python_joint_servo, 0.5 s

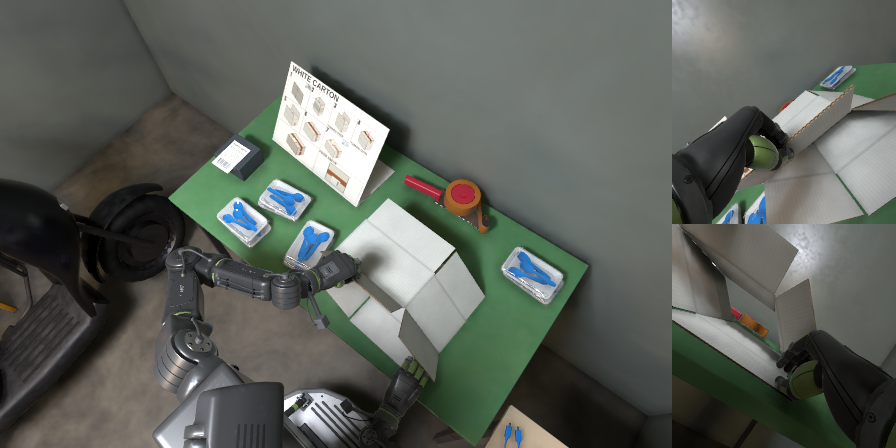R joints 40 36 -111 107 -59 -83 116, 400 -76 24, 73 15 -66, 65 11 75, 12, tips 12 35 124, 21 61 126, 4 62 126, -12 62 122, -27 62 109. L joints 34 54 -49 139 14 -73 59, 442 161 203, 37 -8 -93, -91 18 -38, 0, tips 16 -40 125, 20 -54 126, 4 -52 124, -12 -48 122, -27 -49 110. Torso joints 450. Base. Camera 159 -150 1311, 29 36 -89, 69 -72 -7
right.servo_j([0.697, 0.621, -1.937, 1.872, -1.030, -1.451, 2.027])
right.gripper.move(0.012)
right.move_thumb(0.012, 0.035, 0.124)
right.move_index(0.021, 0.061, 0.126)
right.move_middle(0.004, 0.062, 0.126)
right.move_ring(-0.012, 0.062, 0.122)
right.move_little(-0.027, 0.062, 0.109)
left.servo_j([0.599, 0.944, -0.852, 2.419, 0.252, -1.269, 1.022])
left.gripper.move(0.000)
left.move_thumb(0.016, -0.040, 0.125)
left.move_index(0.020, -0.054, 0.126)
left.move_middle(0.004, -0.052, 0.124)
left.move_ring(-0.012, -0.048, 0.122)
left.move_little(-0.027, -0.049, 0.110)
torso.move(0.450)
base.move(0.000, 0.000, 0.000)

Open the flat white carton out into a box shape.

right.servo_j([0.695, 0.622, -1.941, 1.860, -1.017, -1.440, 2.035])
right.gripper.move(0.039)
right.move_thumb(0.013, 0.007, 0.126)
right.move_middle(0.004, 0.061, 0.125)
right.move_ring(-0.013, 0.062, 0.122)
right.move_little(-0.029, 0.064, 0.110)
left.servo_j([0.553, 0.984, -0.850, 2.383, 0.231, -1.203, 1.031])
left.move_thumb(0.019, -0.072, 0.109)
left.move_index(0.020, -0.033, 0.117)
left.move_middle(0.004, -0.048, 0.122)
left.move_ring(-0.011, -0.044, 0.120)
